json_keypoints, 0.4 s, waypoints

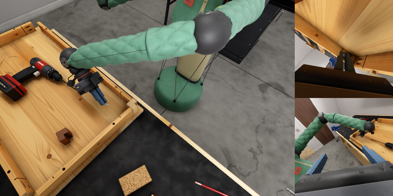R 565 -336 369, 29 89 -36, 91 -38 -18, 110. L 880 32 87, 5 74 -67, -91 -24 -34, 7. Camera 1017 389 689, -40 -32 -86, -67 74 3
{"right": {"points": [530.0, -442.5, 411.4, 506.2, -311.7, 380.5, 624.3, -360.5, 356.5]}, "left": {"points": [873.4, -56.7, 167.4, 867.6, 29.0, 82.6, 891.6, 35.5, 91.6]}}

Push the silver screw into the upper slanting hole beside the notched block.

{"right": {"points": [529.8, -442.9, 411.6, 505.8, -312.1, 380.7, 624.0, -360.8, 356.7]}, "left": {"points": [878.9, -50.2, 156.3, 871.0, 46.9, 85.6, 885.2, 54.7, 97.6]}}
